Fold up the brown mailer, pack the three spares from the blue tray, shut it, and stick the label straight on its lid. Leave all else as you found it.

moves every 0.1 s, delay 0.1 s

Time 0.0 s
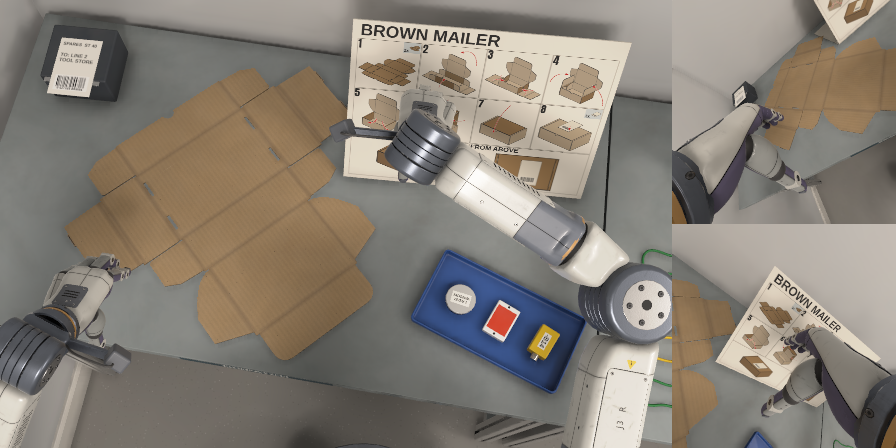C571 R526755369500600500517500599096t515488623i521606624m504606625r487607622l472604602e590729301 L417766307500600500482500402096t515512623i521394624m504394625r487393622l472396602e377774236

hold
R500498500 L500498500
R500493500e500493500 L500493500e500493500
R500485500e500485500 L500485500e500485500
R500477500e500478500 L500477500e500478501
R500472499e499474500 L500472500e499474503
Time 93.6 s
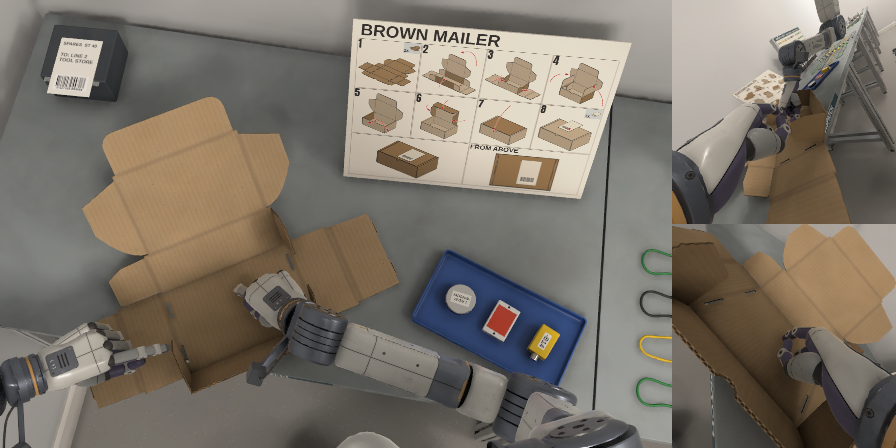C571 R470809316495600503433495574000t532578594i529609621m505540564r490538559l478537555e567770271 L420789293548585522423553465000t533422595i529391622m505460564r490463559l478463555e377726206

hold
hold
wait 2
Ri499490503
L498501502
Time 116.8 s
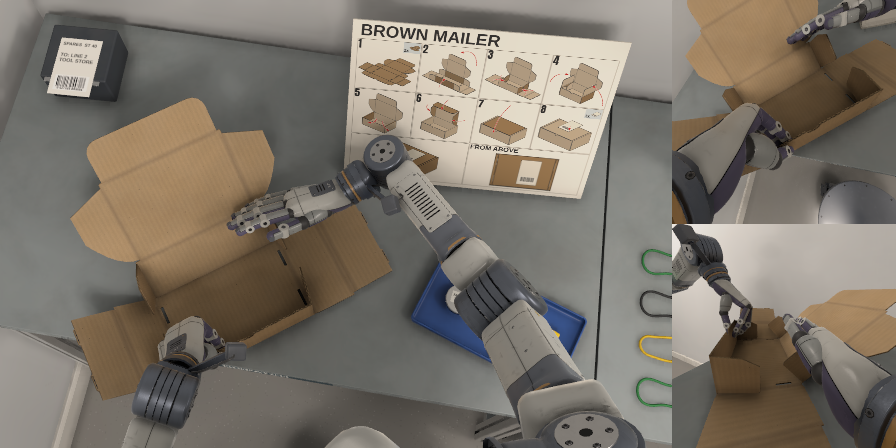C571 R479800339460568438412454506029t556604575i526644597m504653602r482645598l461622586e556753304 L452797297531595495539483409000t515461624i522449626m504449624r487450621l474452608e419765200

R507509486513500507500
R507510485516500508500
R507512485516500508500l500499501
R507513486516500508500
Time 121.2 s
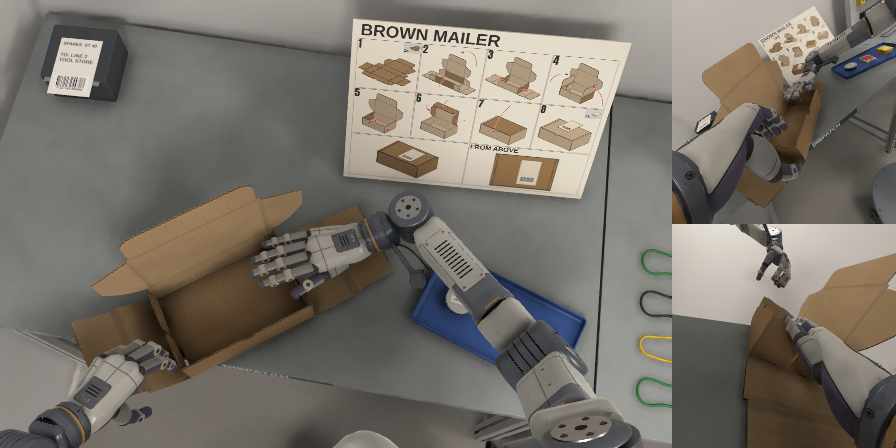C571 R483810329442577472425436480029t556604574i526644597m504653602r482645598l460623585e570764287 L431773278531593519451533419057t515490624i521417626m504418626r488417622l473415609e388722172

Rt503497503 L466502479523511500500e551536467
Rt504497503 L457511481521507497500
L451518485517502494500
L450522488514498492500
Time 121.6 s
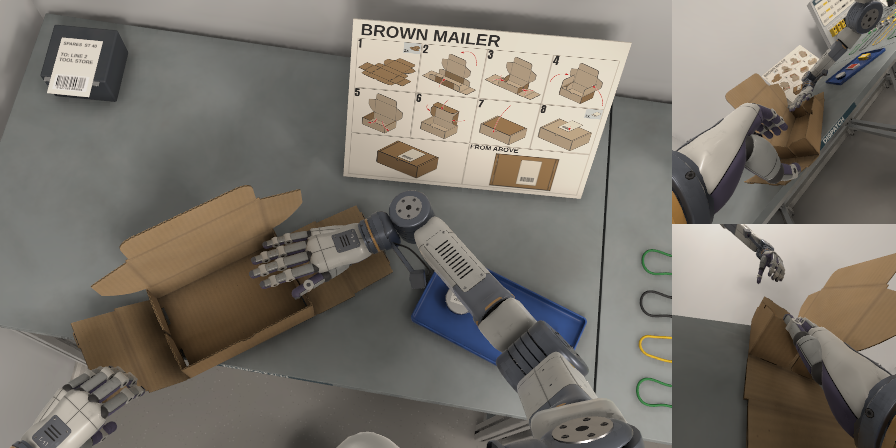C571 R483810329442577472425436481029t556604574i526644597m504653602r482645598l460622585e570764287 L415776271537583542445556437057t515490624i521417626m504418626r488417622l473415609e406736162

Rt505496503 L449524490512497491500
Rt504496503 L451524495510497491500e502523523
L460520512507498493500e489518532
Rl500498503 L470516526504499496500
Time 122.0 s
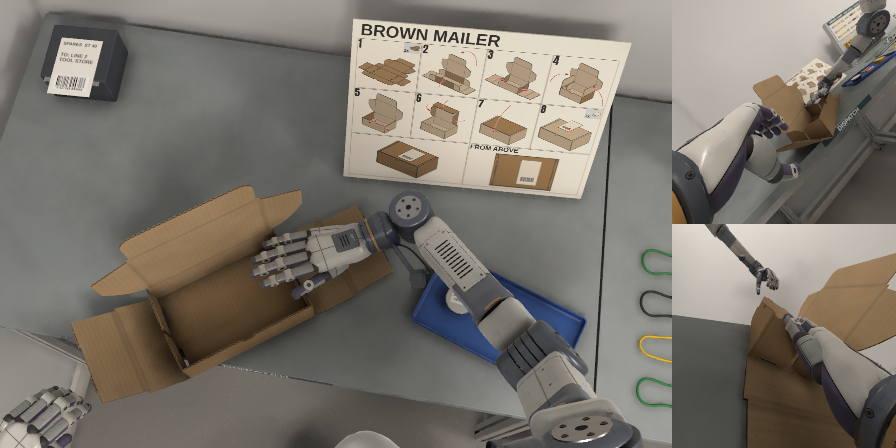C571 R483810329442577472425436481029t555604574i526644597m504653602r482645598l460622585e570764287 L396784269544571555456571445057t515490624i521417626m504418626r488417622l473415609e409746170

Rt504497503 L483509524
Rl500497503 L494504511500500500500
Rt504497503l499495506
Rt504496503l498495505
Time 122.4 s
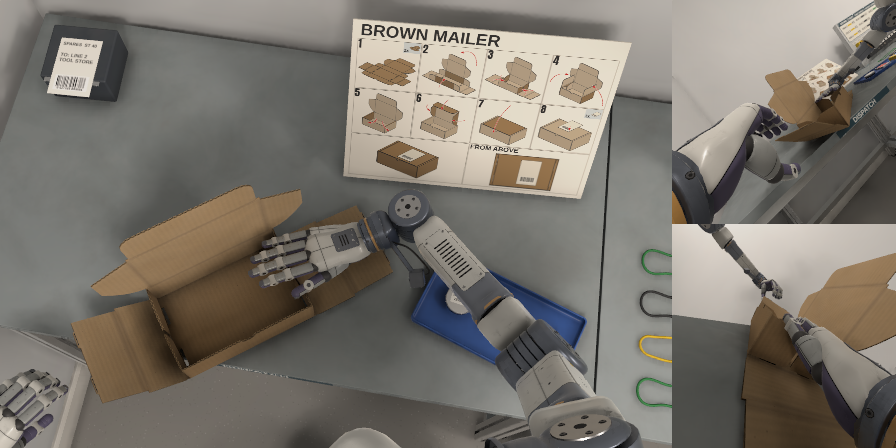C571 R483810329442577472425436480029t556604574i526644597m504653602r482645598l461623585e570764287 L392786275545569557457572446057t515490624i521417626m504418626r488417622l473415609e406748177

Rl498498502 L500501501
Rl498496504
Rt504497502l498497502
L500501503
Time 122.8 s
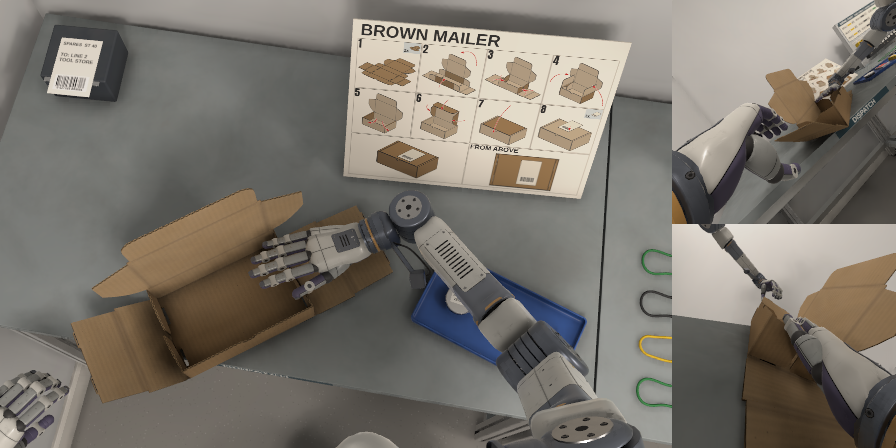C571 R483809329442576473426436480030t556603575i526644597m504653602r482645598l461623586e570764287 L392786275545569557457572446057t515490624i521417626m504418626r488417622l473415609e406748177

Rt504497502 L500501503
hold
Rl498497501 L499501502
Rl498497501
Rt502498502l498497501
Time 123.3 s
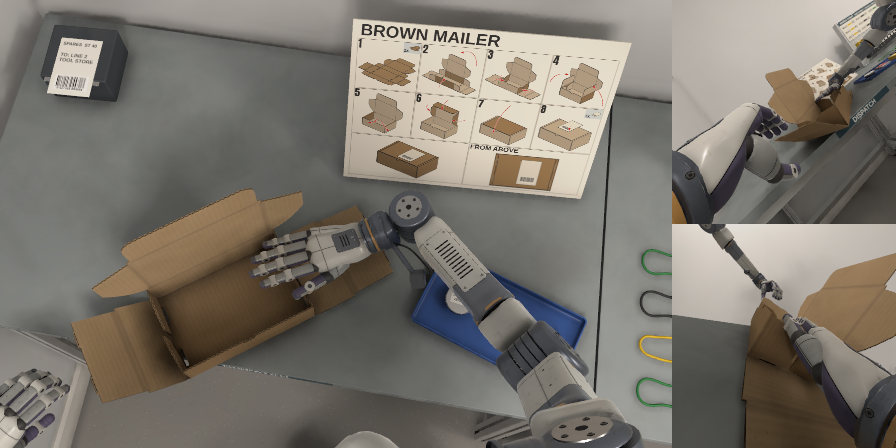C571 R483809329441576473426436480030t556603575i526644597m504653602r482645598l460623586e570764287 L392786276545569557457572446057t515490624i521417626m504418626r488417622l473415609e406749178

Rl498498500 L503510503502500498500
Rt501499502l497499499 L510529506505499495500
Rt504498502l497500498 L519536512507501494500
Rl498500498 L526524519505505496500
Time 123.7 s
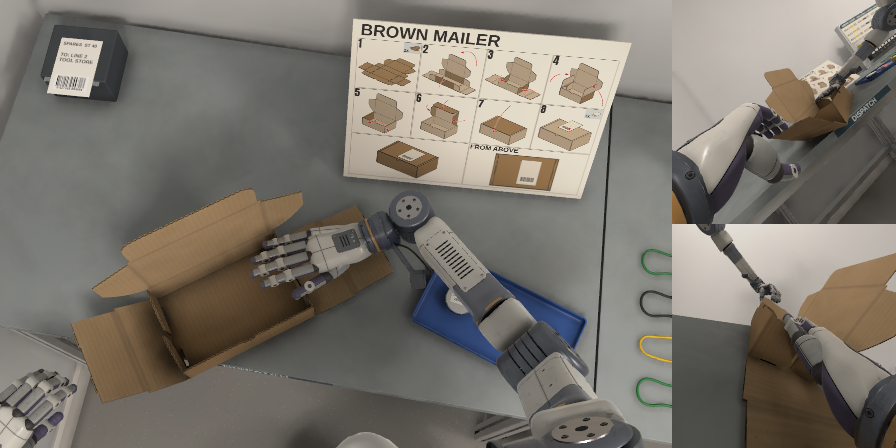C571 R483810329442577473426436480029t556604574i526644597m504653602r482645598l459624584e570764287 L398796279549562561461578451057t515490624i521417626m504418626r488417622l473415609e410755183

Rl498500498 L528503524502509498500e499507518
Rt503497503l498501497 L530491525500511499500e494502514
Rl498500497 L529485525500512500500e491501516
Rl498501497 L528482526500514500500
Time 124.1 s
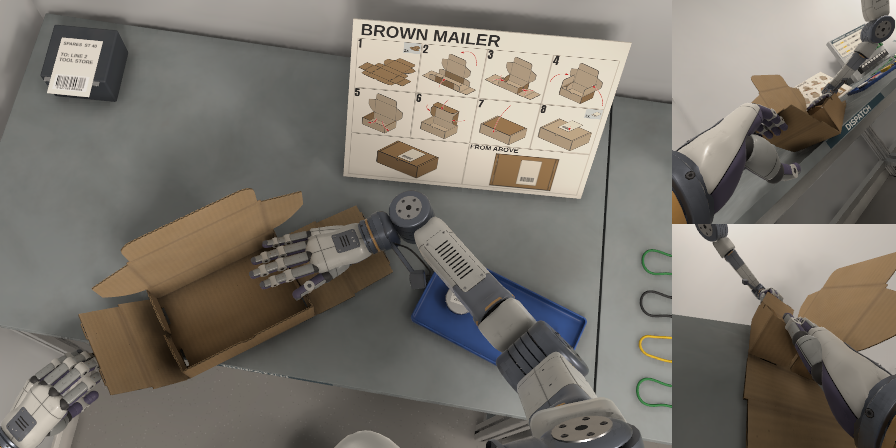C571 R483810329442577472425436480029t556604573i526644597m504653602r482645598l459626582e570764287 L408793287557561554456579457057t515490624i521417626m504418626r488417622l473415609e409757190

Rl499501496 L526482527500516500500
Rl500498500 L527483528500517500500m500499500
Rt504496504l501496503 L527486526499516501500
Rl501498502 L525491522498512503500
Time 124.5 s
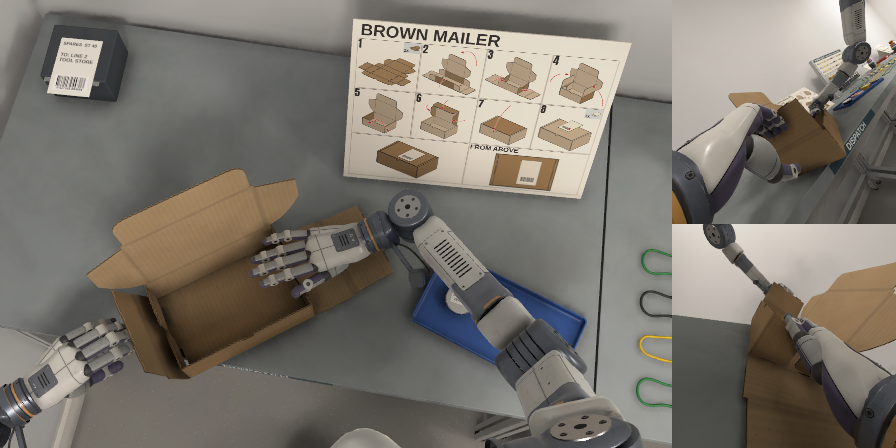C571 R483810329443577471425437481029t556604574i526644597m504653602r482645598l458623581e570764287 L421786298568563538446578469057t515490624i521418626m504417625r488417622l473415609e405758202

Rl501500502 L522497517497507506500
Rt504495504l502500502 L520502513495503509500
Rl502499503 L516507510494501512500e492495501
L512513507492500515500
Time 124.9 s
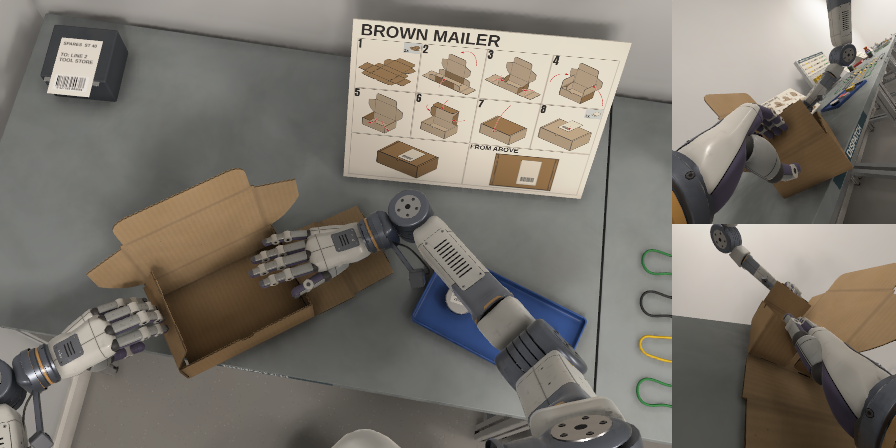C571 R483810329443577471425437481029t555604574i526644597m504653602r482645598l459625581e570764287 L427787302562572531436570467058t515490624i521417626m504417625r488417622l473415609e403757206

Rt506495504l501498503 L510516506492500516500
Rt508495503l501498504 L509515505492500515500i500501499
L511511506494500513500i500501500m500503500
Rl501497504 L514506507496499508500
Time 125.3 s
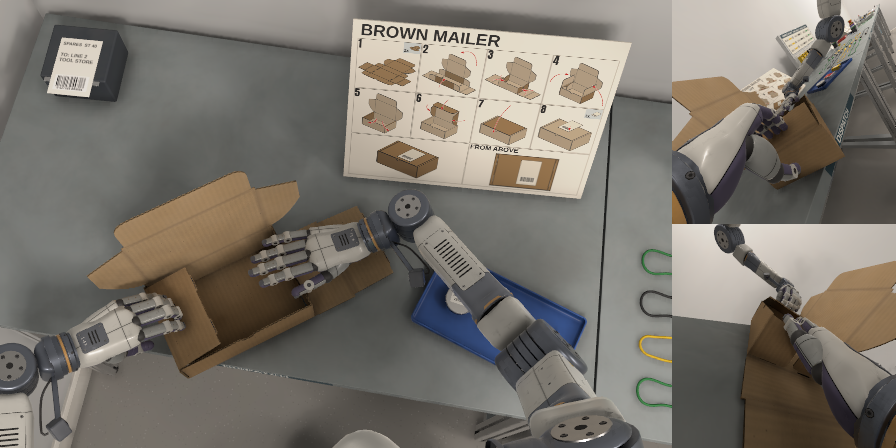C571 R483810329442577472425437481030t556603575i526644597m504653602r482645598l460625582e570764287 L431792304545586523423551461057t515490624i521417625m504417625r488417622l473415609e400754207

Rl500497503 L516502508496500507500
Rl499497503 L514499507494500511500
Rl499498503 L509497506493500513500
Rl499498503
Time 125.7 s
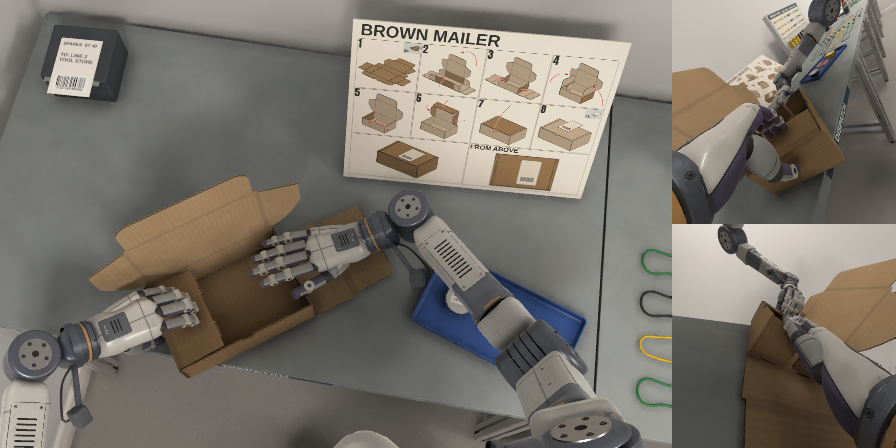C571 R483810329442577472425437481030t557603575i526644597m504653602r482645598l461625583e570764287 L436792306533593517417537458057t515490624i521417626m504418625r488417622l473415609e397753210

Rt505496503 L501500501498500503500
Rl499496505
Rt504497503 L500501501
Rt503497503l499495505
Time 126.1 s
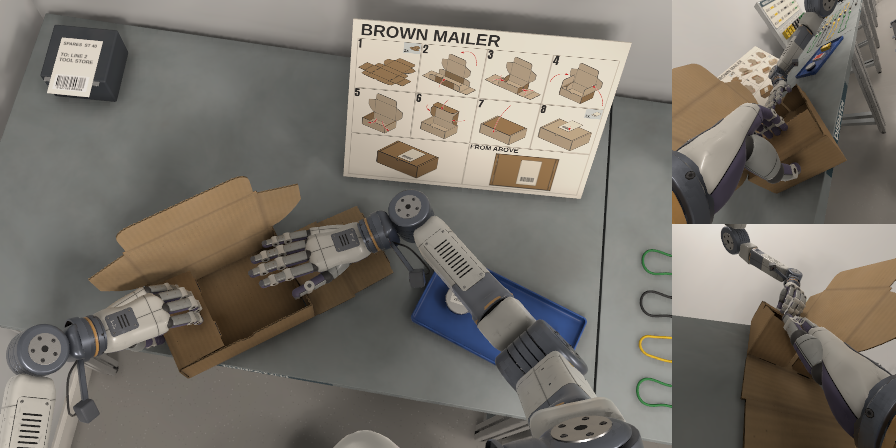C571 R483810329442577472425436481030t557603575i526644597m504653602r482645598l461624584e570764287 L436792306532593516417536457057t515490624i521417626m504418625r488417622l473415609e397752210

Rt500498503 Lm500499501
Rt498498503l498496505
Rt498499503l498496505
Rt501498503l498496504
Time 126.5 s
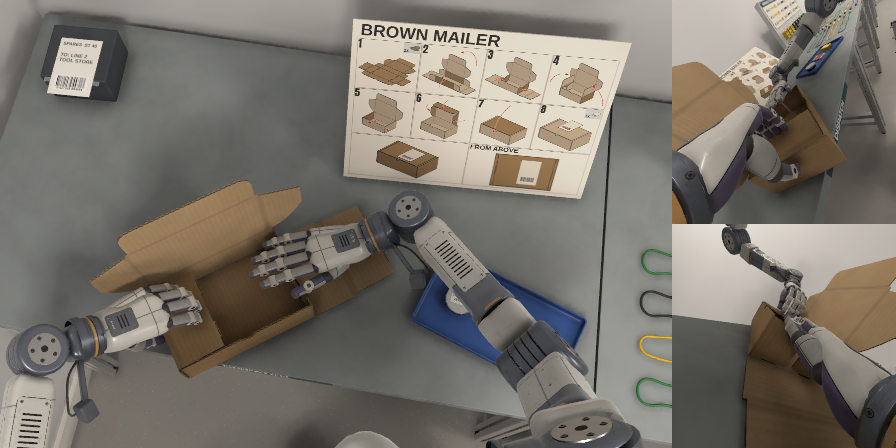C571 R483810329442577472426436480029t552604575i526644597m504653602r482645598l460623585e570764287 L436792306532593516417536458057t515490624i521417626m504417626r488417622l473415609e397752210

Rt501498502l498496504
Rt500498502
Rt500499502
Rt501499502 L500502501t500495500i500505500m500506500r500505500l500505500
L500503502499501501500
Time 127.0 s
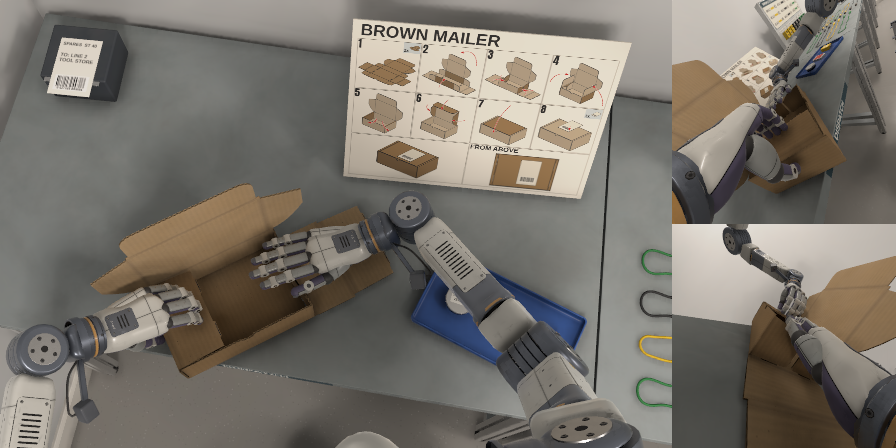C571 R483810329442577473426436480028t551605575i526644597m504653602r482645598l460623585e570764287 L436792306532593516417536458057t515489624i521418626m504417626r488417622l473415609e397752210

Rt500499502 L499506502498501504500t500495500i500505499r500505500l500505500
L499509502496500508500t500501500i500505500m500506499r500505500l500505500
Rl499497503 L499512501495500509500t500501500i500505500m500506499r500505500l500505500
L498513501496500508500t500499500i500499500m500501499r500504500
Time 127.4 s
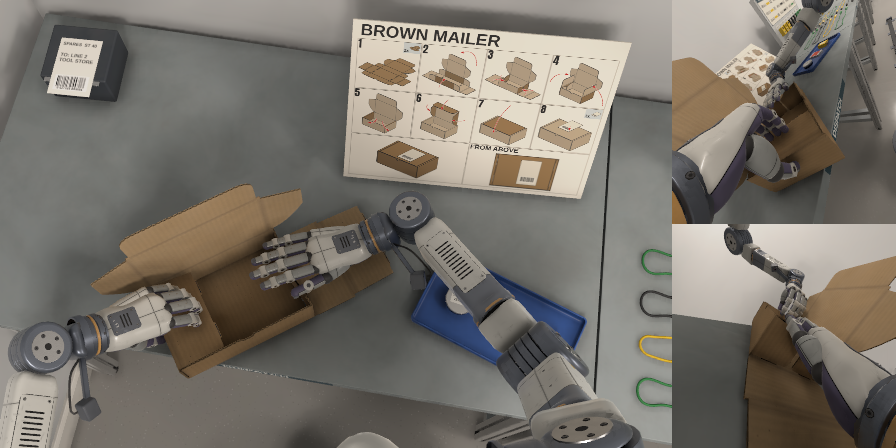C571 R484810328442577473426436480028t551605574i526644597m504653602r482645598l460623585e570764286 L436794306524596512414527457049t515488624i521425626m504422626r488425622l473424609e396752212

L497512500497501505500t500491499i500502499m500501499
L497511500498502504500
L497511499498503503500t500493500i500504500m500502500r500502500l500502500
L497511499499504502500t500496500i500505500m500503500r500504500l500503500
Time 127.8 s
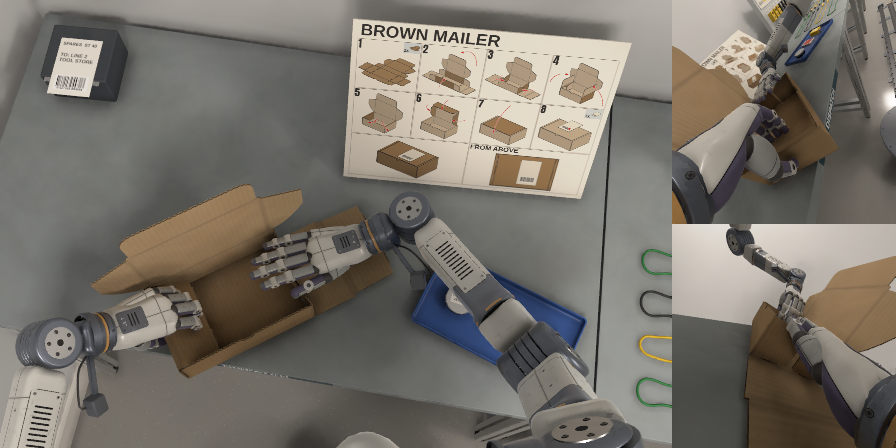C571 R484810328442577473426436480028t551605574i526644597m504653602r482645598l460622585e570764286 L435798305519598509412521458042t515481624i521425625m504423625r488427622l473425609e396751214

Rl500497503 L497509499499504502500t500497500m500503500
L497507500499503501500t500496500i500505500m500503500r500503500l500503500
L496506499499503501500m500503500r500503500l500503500
L496506499500504500500t500496500i500504500m500503500r500503500l500503500
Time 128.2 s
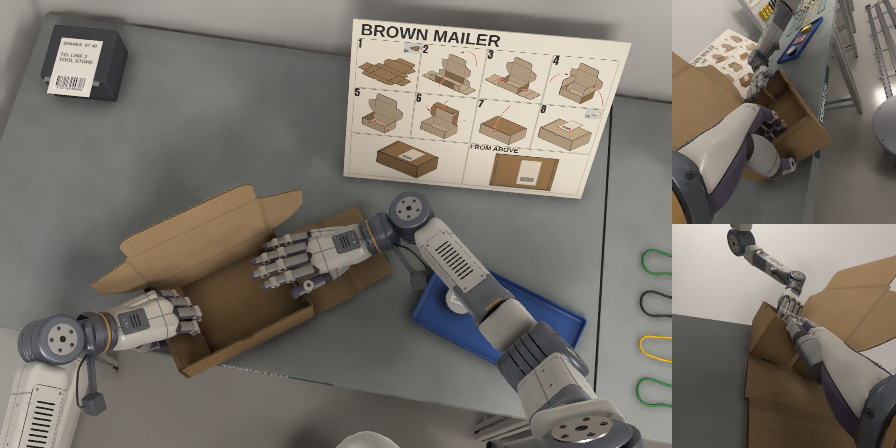C571 R484810328442577473426436480028t551605574i526644597m504653602r482645598l460622586e570764286 L434801305518598507410519462034t515476624i521429625m504426625r488431622l473429609e396752215

Rl499497503 L496505499500504500500t500496499i500505499m500503500r500503500l500503500
L496504499500503498500t500495499i500506499m500503500r500503500l500503500
Rl499498502 L496503499501503498500t501494499i500507499m500503500r500503500l500503500
Lt501494499i500507499m500503500
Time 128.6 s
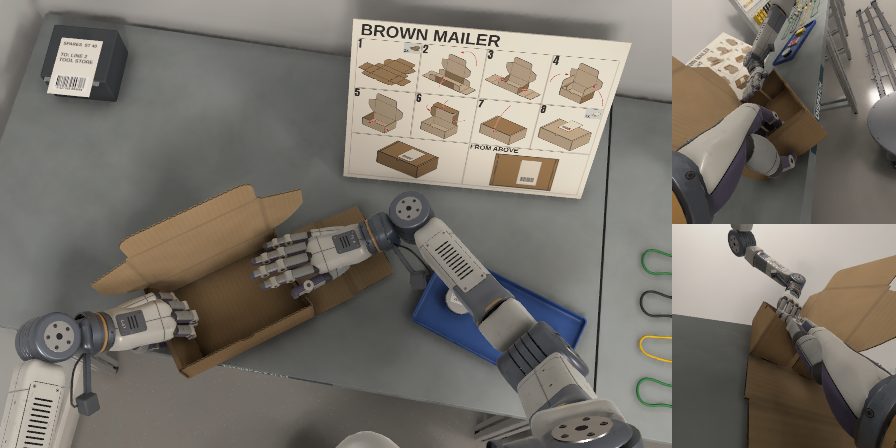C571 R484810328442577472426436480028t552605574i526644597m504653602r482645598l461622586e570764286 L432802304519598507408520466025t515471623i521432625m504430625r488434622l473432609e396752216

Rt498499503 Lt500494499i500507499m500503500r500502500l500502500
R499501501500500500500 Lt500494499i500507499m500504500r500502500l500503500
Lt500493498i500508499m500504499r500503500
Rt500498502 Lt501491497i500508498m500504499r500503500l500503500
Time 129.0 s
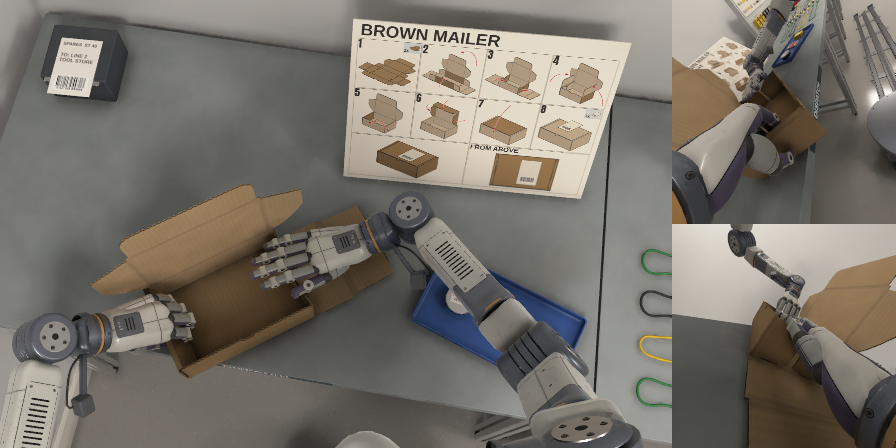C571 R483810329441576473426436479028t551605575i526644597m504653602r482645598l460621587e570764286 L432802304520598507408521467015t516466623i521437625m504435624r488438622l473436609e396752216

Lt501490497i500508498m500504499r500503500l499503500
Rt499499501l500500501 Lt501489497i500508498
Rt500499501 Lt501488496m500502500r500502500
L500501500500501498500t501486496i499510498m500503500r500502500l500502500
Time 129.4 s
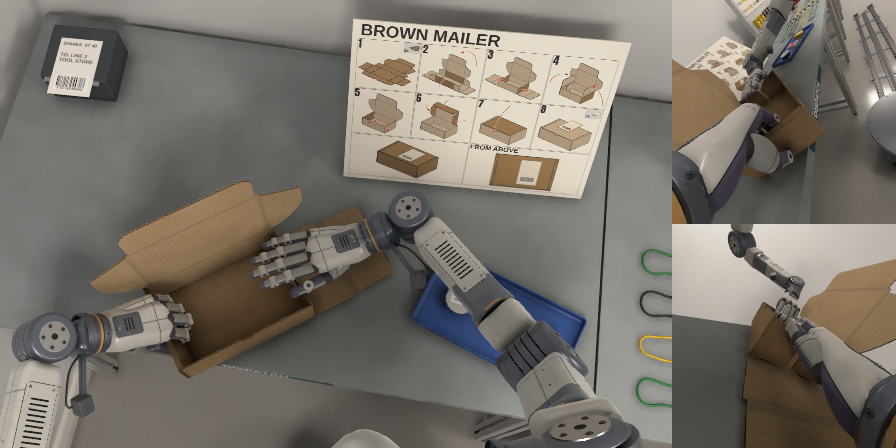C571 R483810329441576473426436479029t551604575i526644597m504653602r482645598l460622586e570764286 L432802304520598507408521467011t516465622i521439625m504439624r488440622l472439609e396752215

Rt501499501 L499502499501503495500t501485495i499511497
Rl500498503 L498502499502503495500t501484494i499512496m500503499r500502500l500502500
Rt503499500 L498502500501502496500t501482494i499514496m500504499r500503500l500502500
Rt502500500l500496504 Lt501482493i499515495m500505498
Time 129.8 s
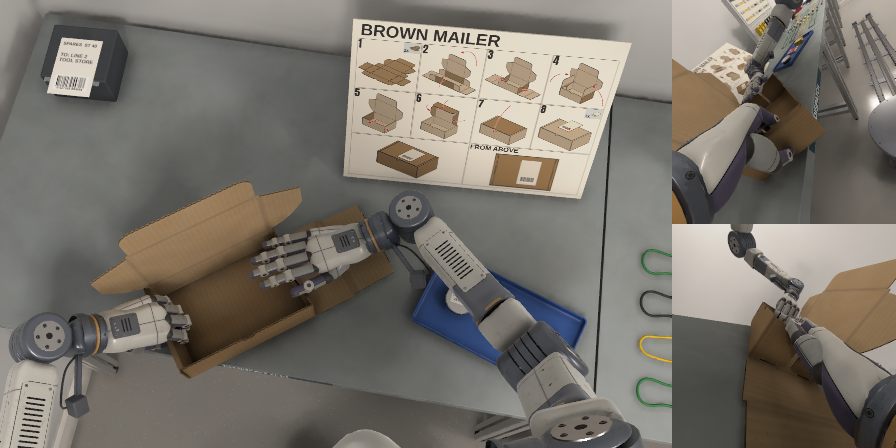C571 R483810329441576473426436479029t551604575i526644597m504653602r482645598l460623585e570764286 L431803303525596508408526470008t516463622i521439625m504440624r488442622l472441609e396752216

Rt503499500l500498501 Lt502482493l500502500
R501504500t501500500 Lt502481492i500515495m501505499r500502500l500502500
Rt499500500l499500499 Lt502480491i500515494
Rt499500500l499500499 Lt502478491i499516494l500502500
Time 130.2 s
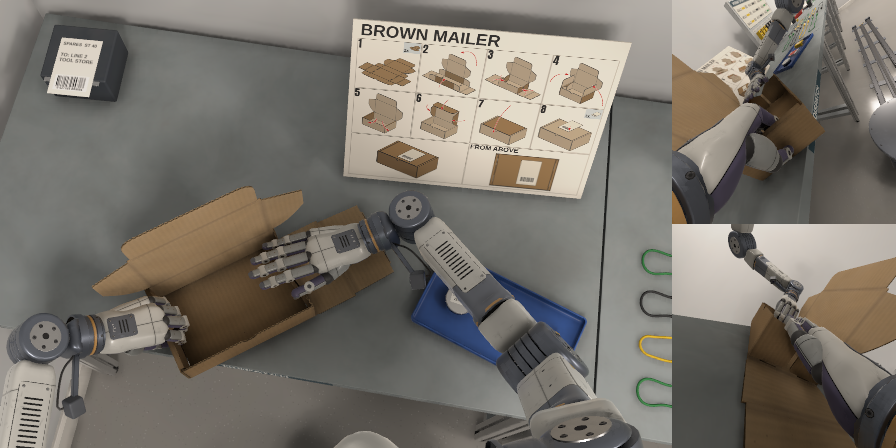C571 R483809329441576473426436479029t553604574i526644597m504653602r482645598l461622587e570764286 L431803303526596508408527471004t516461622i521442625m505443624r488445622l472443609e396752216

Rl499500499 Lt502476489i499517493m500505498r500505498
R500500500t501500500l499500499
R501485501l499500498 Lt503475488i499518492m500506497r501505498l501502499
R506472503499501499500l499500498 Lt503474487i498519492
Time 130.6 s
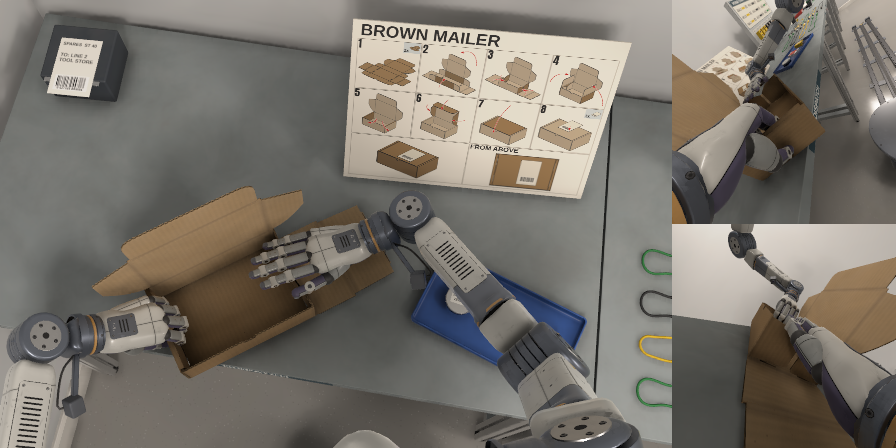C571 R484806329442577473426436479029t554604574i526644597m504653602r482645598l460620588e571764286 L431803303526596508408527471003t516461622i520442625m504443624r487446622l472445609e396752216

R520466508500504501500l499502497
R535472512500506502500t501500500 Lt503472486i500520491m500507497
R545479515501508503500l500503497
R550484517501509504500t501500500
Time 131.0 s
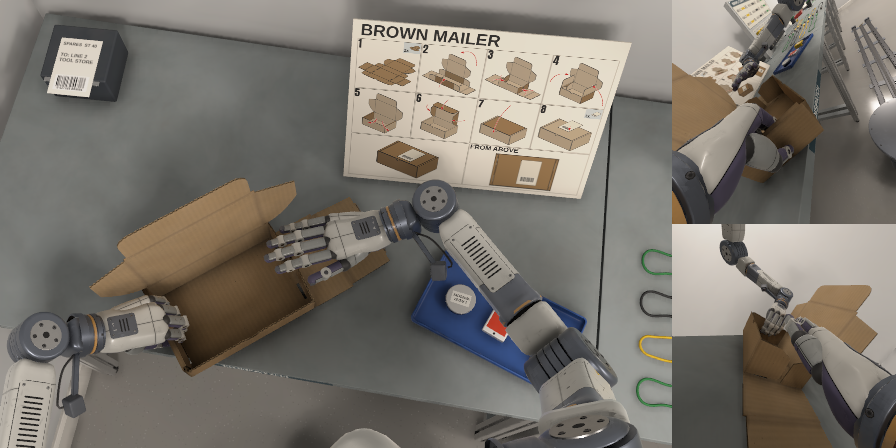C571 R498795334437575479426434485029t555604574i526644597m504653602r482645598l460621587e583763283 L431803303526596508408527471003t516460622i516441625m504444624r488447622l473446608e396752216

R552486518501509504500 Li504522491
R552487519501509504500l500500499e532491490
R551486519502509503500
R551487518502509503500
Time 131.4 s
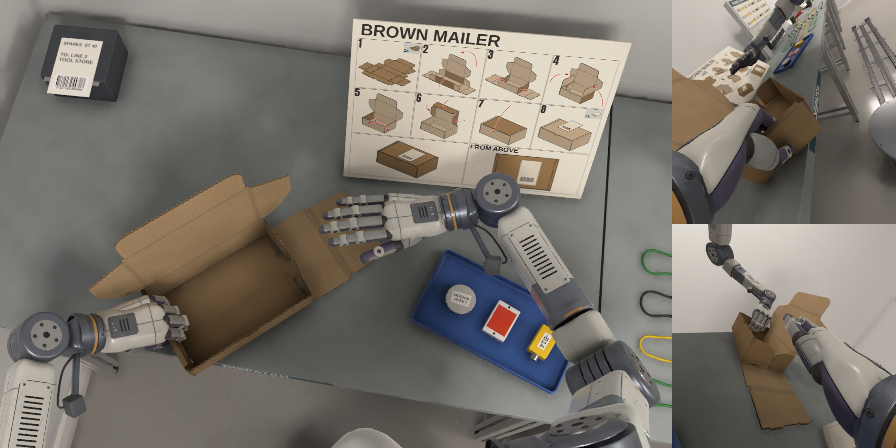C571 R518789341432572489428431493029t555604574i526644597m504653602r482645598l461620589e596760278 L431803303526596508408527471003t516460622i517441625m504444624r488447622l473446608e396752216

R551487518502509503500l500499500
R546488516501508503500l499503496 Lt502473486r500503499
R528493510501505502500
Rl499504495
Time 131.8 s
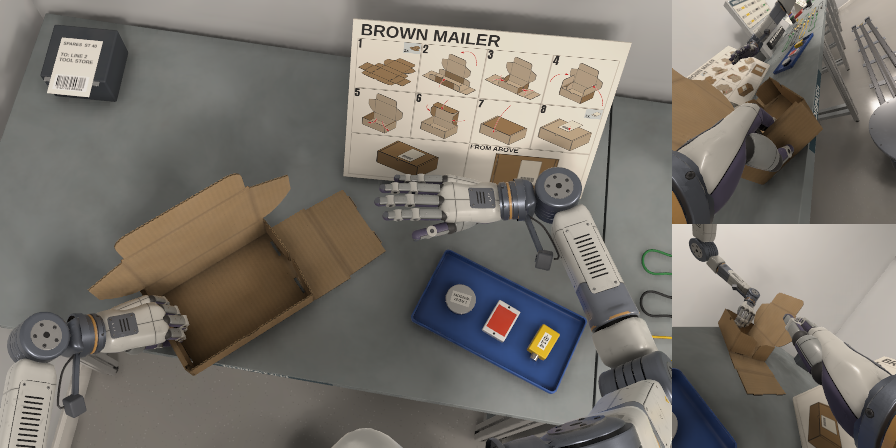C571 R533785347428570497430428498029t555604574i526644597m504653602r482645598l460620588e603757275 L431803303526596508408527471003t516460622i517441625m504444624r488447622l473446608e396752216

hold
Lt501473487i503523490r500502499
hold
R500500500
hold
R500499500
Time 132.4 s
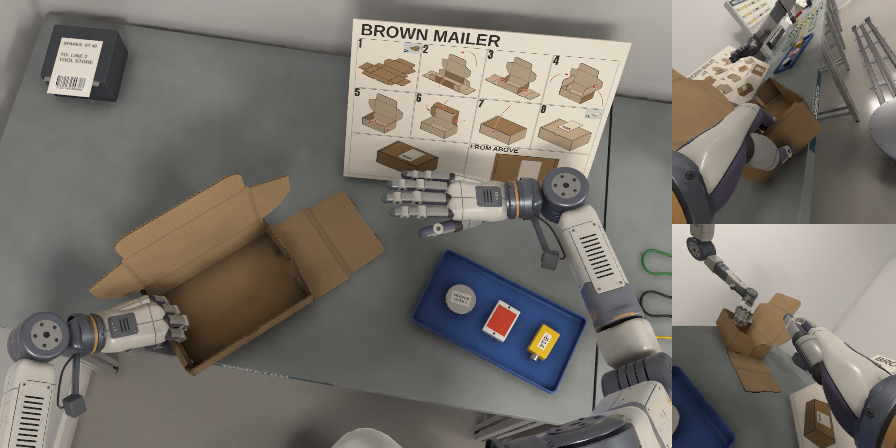C571 R533785347429570497430428498029t555604574i526644597m504653602r482645598l460621588e603757275 L431803303526596508408527471003t516460622i518441625m504444624r487447622l473446608e396752216

hold
hold
hold
Rt501499500i500499501 Lt500474486i502524489r500501499
Rt514488507i499494508m500497504r500499501
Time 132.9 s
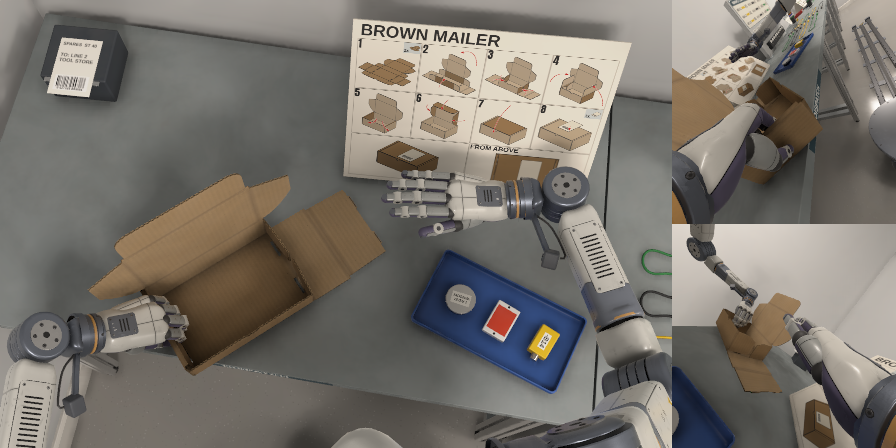C571 R533785347429570497430428498029t555604574i526643597m504653602r482645598l460621588e603757275 L431803303526596508408527471003t516460622i518441625m504444624r487447622l473446608e396752216

Rt523461524i497482517m500487512r502492507l501502498
Rt509433541i496474521m500471519r503485513l504496505 Lt499474487i500522490r501503499
Rt470414542i496475517m500465517r504472519l508489511
Rt441421526m500469510r504472516l509485513
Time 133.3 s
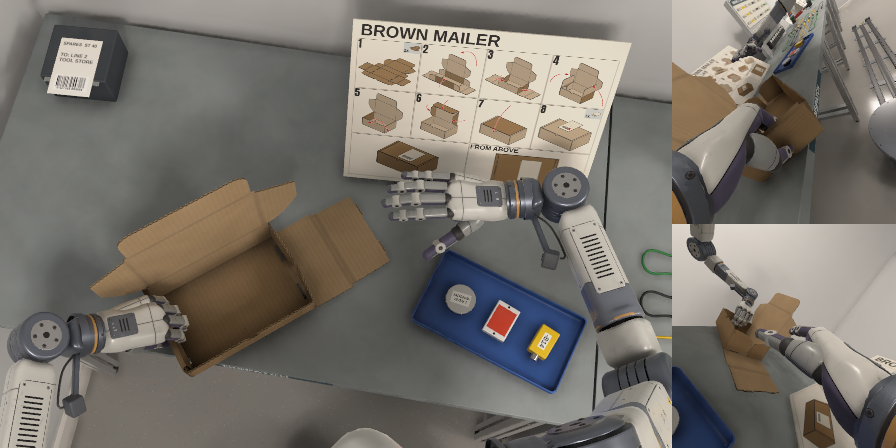C571 R533785347429570497430428498068t567538616i522618619m504624622r485628612l465616593e603757275 L431803303526596508408527471003t515460622i516441625m504443624r487446622l473446609e396752216

Rt450452508i499488506r502481509l507490508 Li503524489
Rt473476498r501490504l503494504
Rt490491497r500496501
Li499521490
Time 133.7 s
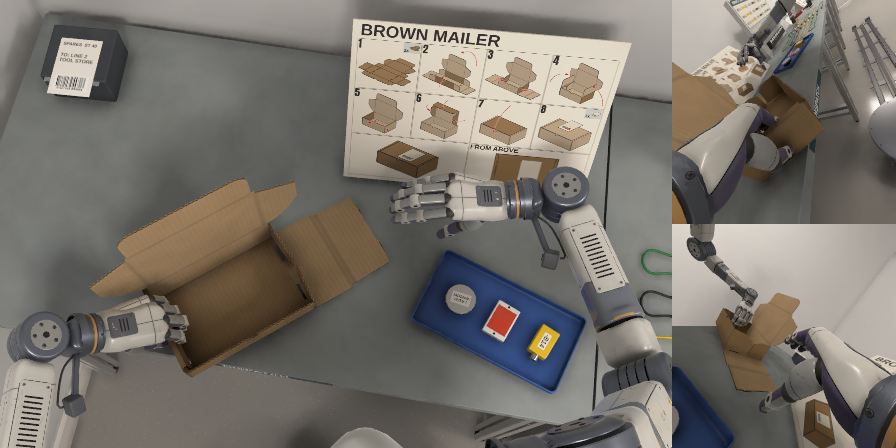C571 R533785347429570497430428498096t517488623i521606624m504607625r487607622l471602603e603757275 L431803304526596508408527471003t517460622i522442626m504444624r487446622l473445609e396752216

Rt498509501i500487502m500491500r500491500l501495503 L500503499501500498500
Rt499515502i500484502m500487500r500488500l501489505 L499507499502500496500
R499501500500500501500t500514501i500486500m500489499r500488500l500489504 L498511498504500493500
R498505500500501503500i500490500m500489500r500488500l500489503 L497511497506500489500
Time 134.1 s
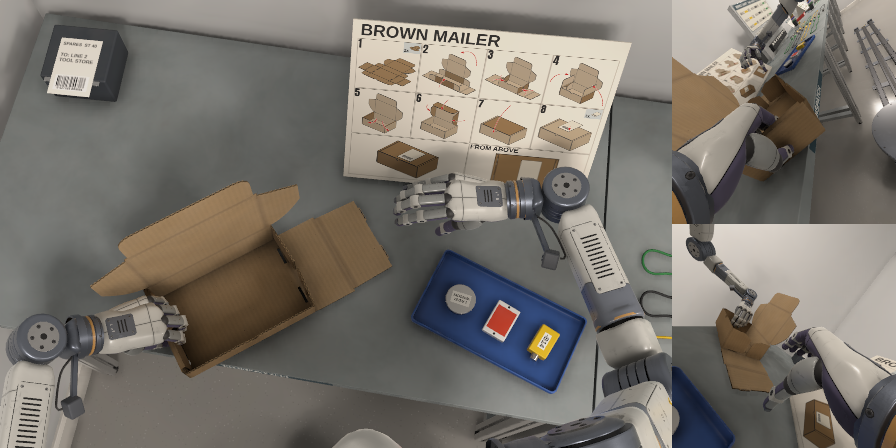C571 R533785346428570497430428498078t515500624i521590626m504595625r487595622l472591608e603757275 L431803303530595511410532471003t517460622i522441625m504443624r487446622l473445609e397753215

R496510500500501504500t500505500i500497500m500488500r500488500l500495501 L496511497507500486500t503472486i498520492r501505498l500501500
R495515500t500500498i500495500m500495500r500495500l500497500 L496511497507501484500
R495515500t500502498m500495500r500496500 L497511498506501486500
R498510501t500498500i500499500m500498500 L500510499504500491500
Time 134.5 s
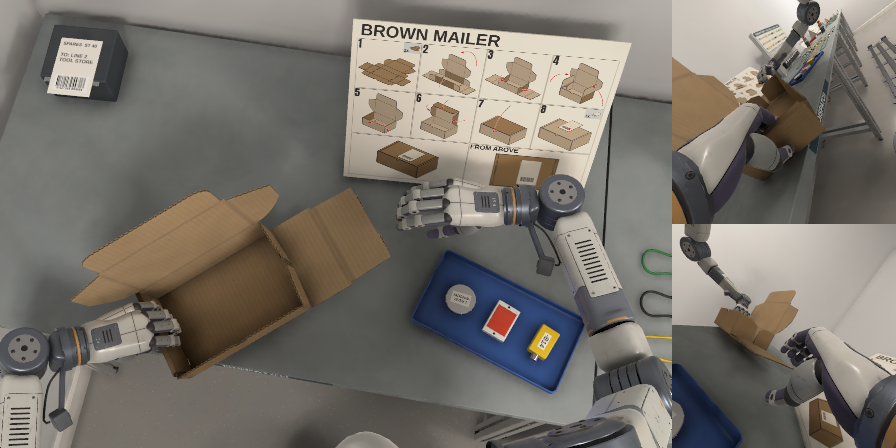C571 R531790346426567498433426499065t515505625i521584626m504586625r487585622l472585609e600760275 L429803303548585520418552476003t518459622i522441626m504443624r488446622l473445609e401756215

R499504501t500511500i500494500m500494500
R500501501t500504500i500499500m500499500
hold
Rt499500500
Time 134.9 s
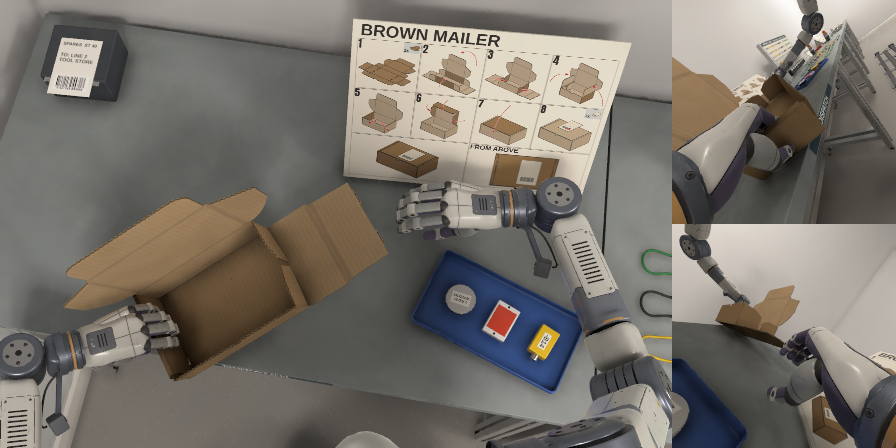C571 R531791346426567498433426498057t515510625i521582626m504583625r487583622l472585609e599760275 L429803303550584521419554477003t518459622i522441626m504443624r488445622l473444609e401756215

hold
Rt500501500
R499501502
hold
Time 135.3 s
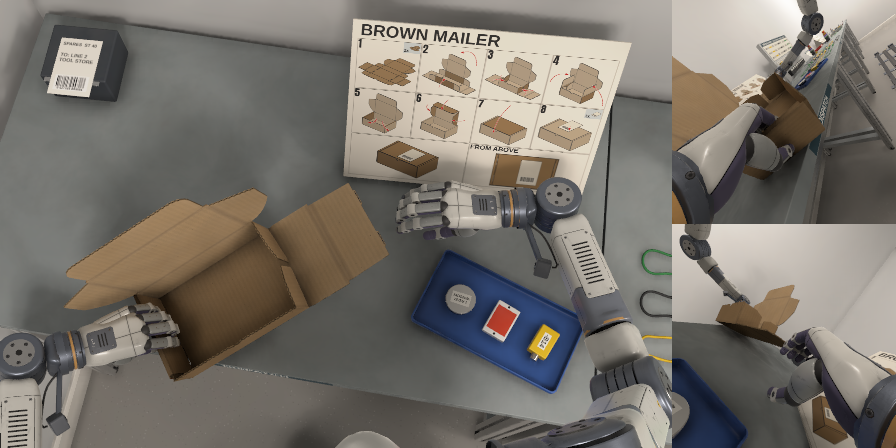C571 R531791346426567498433426499057t515511625i521582626m504583625r487583622l472585609e599760275 L429803303550584521419554477003t518459622i522441626m504443624r488445622l473444609e401756215

R499501502
hold
hold
R485503495500499502500
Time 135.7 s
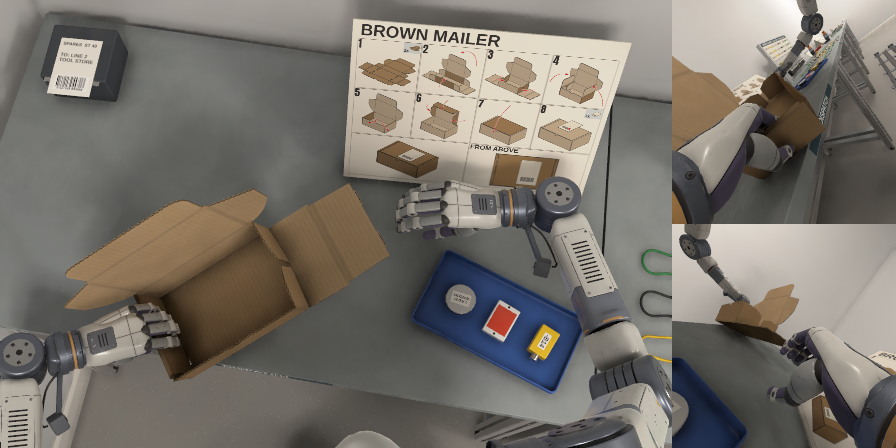C571 R531791346426567498433426498057t515511625i521582626m504583625r487583622l472585609e599760275 L430803303551584521419555477003t518459622i522441626m504443624r488445622l473444609e401756215

R471504490500498504500
R469497488499498504500e490507495
R477485492500498503500e498502497 L501508500498500501500
R482479493500498502500 L503508501496500506500
